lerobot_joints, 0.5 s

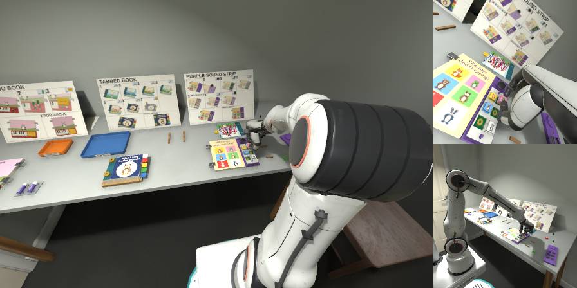R joints 24 4 122 31 27 -60, 578 -147 39, 0 2 -100, 100 -2 0, 4, tips 25 48 155, 25 84 157, 9 64 90, -15 60 80, -31 60 72. Torso joints 370. Base. Camera 21 140 639, 70 -13 -70, -19 -98 0
{"j1.pos": 23.9, "j2.pos": 4.1, "j3.pos": 122.0, "j4.pos": 30.9, "j5.pos": 27.4, "j6.pos": -60.5, "grip.pos": 3, "thumb_x.pos": 24.7, "thumb_y.pos": 48.4, "thumb_z.pos": 154.6, "index_x.pos": 25.3, "index_y.pos": 83.6, "index_z.pos": 156.9, "middle_x.pos": 9.1, "middle_y.pos": 63.5, "middle_z.pos": 89.5, "ring_x.pos": -14.5, "ring_y.pos": 60.1, "ring_z.pos": 79.6, "little_x.pos": -31.4, "little_y.pos": 59.8, "little_z.pos": 72.2, "t1.pos": 369.6, "forward.pos": 0.0, "left.pos": 0.0, "turn_left.pos": 0.0}

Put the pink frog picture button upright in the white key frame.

{"j1.pos": 25.7, "j2.pos": 5.5, "j3.pos": 122.4, "j4.pos": 39.4, "j5.pos": 28.7, "j6.pos": -69.0, "grip.pos": 0, "thumb_x.pos": 25.6, "thumb_y.pos": 56.1, "thumb_z.pos": 151.3, "index_x.pos": 26.6, "index_y.pos": 76.6, "index_z.pos": 154.1, "middle_x.pos": 9.2, "middle_y.pos": 63.6, "middle_z.pos": 89.4, "ring_x.pos": -14.4, "ring_y.pos": 59.8, "ring_z.pos": 79.7, "little_x.pos": -30.6, "little_y.pos": 59.4, "little_z.pos": 72.5, "t1.pos": 369.6, "forward.pos": 0.1, "left.pos": 0.0, "turn_left.pos": 0.0}
